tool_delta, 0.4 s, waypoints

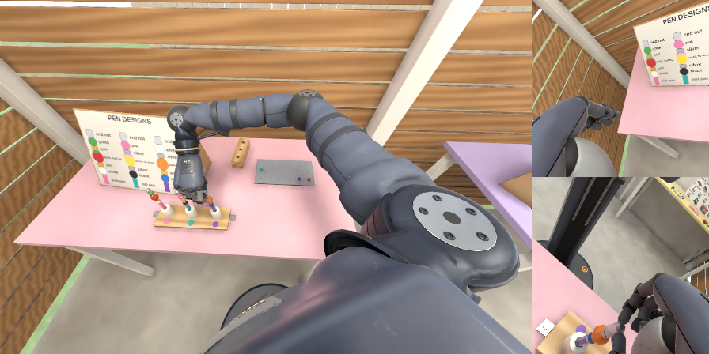R -188 462 293, 0 100 0, 9 0 -100, 3, tips 17 33 106, 18 58 108, 6 43 74, -10 40 66, -21 39 59. L -514 180 53, 0 100 0, 56 0 -83, 96, tips 15 12 123, 21 -106 124, 4 -106 125, -13 -107 122, -28 -104 102. Base. Head -34 52. Camera 622, 0 79 62, 100 0 0

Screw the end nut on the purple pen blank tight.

R502497500500500576497t501510495i501491495m500500495r500500495l501501496 L500500500 B500500500
